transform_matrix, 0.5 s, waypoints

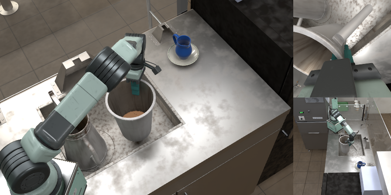R 484 -209 129, -23 0 -97, 97 -2 -23, 17. Camera -336 -557 1385, 52 20 -83, 25 -97 -8
matrix: 0.016 0.973 -0.229 0.484 1.000 -0.015 0.004 -0.209 0.001 -0.229 -0.973 0.129; gripper: 0.017

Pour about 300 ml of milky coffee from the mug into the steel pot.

matrix: 0.018 0.972 -0.233 0.484 1.000 -0.019 0.002 -0.209 -0.002 -0.233 -0.973 0.160; gripper: 0.000
